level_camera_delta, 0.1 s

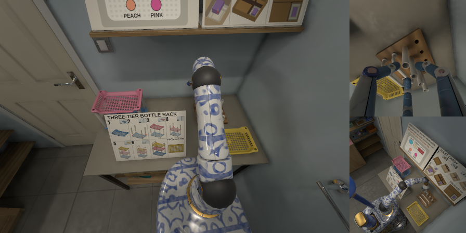R 193 641 636, 21 98 -4, 82 -15 56, 38, tips 0 -27 147, 23 13 147, -23 13 147. Base. Camera 787, 0 80 60, 100 0 0

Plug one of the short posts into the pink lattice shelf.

R500501500501500501501t500500500i500500500m500500500 B500500500
